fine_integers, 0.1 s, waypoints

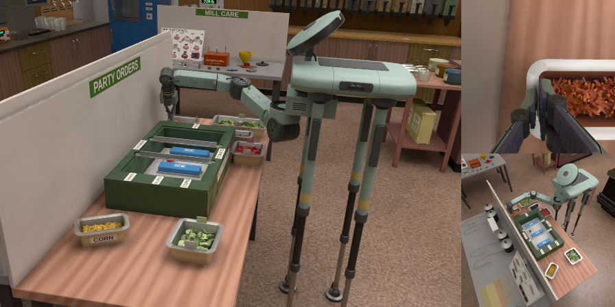R 821 -320 105, 3 -35 -93, -100 -6 -1, 2. Base. Camera 219 1741 829, 12 -91 -40, -99 -15 5
82054,-31998,10497,20930,-19657,3909,223,0,0,0

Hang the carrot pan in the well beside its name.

81931,-31063,15015,20783,-19761,3898,0,-32,59,0
